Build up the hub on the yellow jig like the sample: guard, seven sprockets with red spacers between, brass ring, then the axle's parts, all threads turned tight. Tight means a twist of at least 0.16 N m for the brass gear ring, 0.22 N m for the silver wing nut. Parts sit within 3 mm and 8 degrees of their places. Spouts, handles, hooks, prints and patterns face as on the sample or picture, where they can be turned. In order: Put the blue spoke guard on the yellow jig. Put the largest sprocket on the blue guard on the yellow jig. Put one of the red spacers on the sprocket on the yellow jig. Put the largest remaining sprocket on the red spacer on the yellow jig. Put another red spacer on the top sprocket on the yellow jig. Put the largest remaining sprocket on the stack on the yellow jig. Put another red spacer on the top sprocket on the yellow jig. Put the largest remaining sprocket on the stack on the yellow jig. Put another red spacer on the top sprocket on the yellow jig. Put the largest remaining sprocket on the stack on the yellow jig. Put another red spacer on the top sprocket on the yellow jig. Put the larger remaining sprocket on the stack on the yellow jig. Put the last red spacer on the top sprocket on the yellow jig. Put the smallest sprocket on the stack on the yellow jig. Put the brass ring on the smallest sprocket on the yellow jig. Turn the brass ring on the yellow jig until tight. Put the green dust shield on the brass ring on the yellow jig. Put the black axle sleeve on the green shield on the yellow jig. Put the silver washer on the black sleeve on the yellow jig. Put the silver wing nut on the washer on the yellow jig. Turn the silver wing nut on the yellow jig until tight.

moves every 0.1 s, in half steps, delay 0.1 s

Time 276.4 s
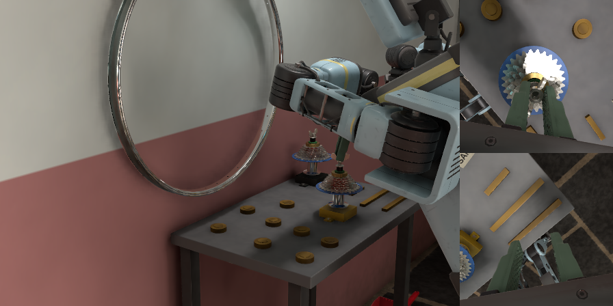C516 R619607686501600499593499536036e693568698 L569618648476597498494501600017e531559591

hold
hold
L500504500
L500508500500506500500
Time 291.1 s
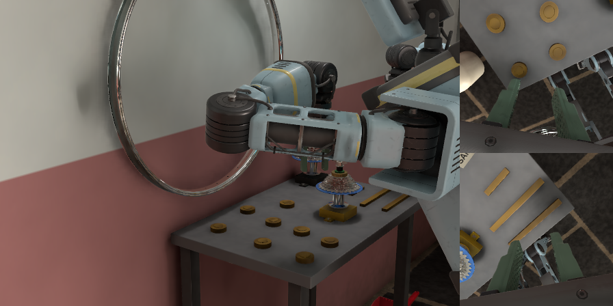C516 R619607686501600499593499536036e693567698 L544608592500600500598500519040e496565533

hold
hold
hold
hold
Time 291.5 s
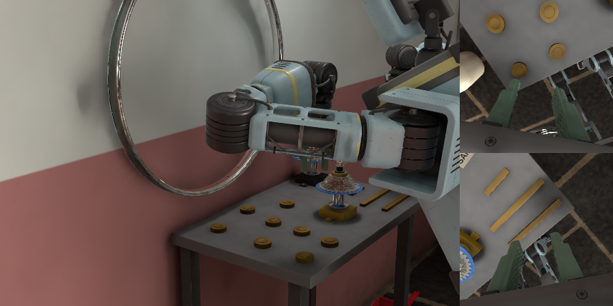C516 R619607686501600499593499536036e693567698 L544608592500600500598500519040e496565533

done
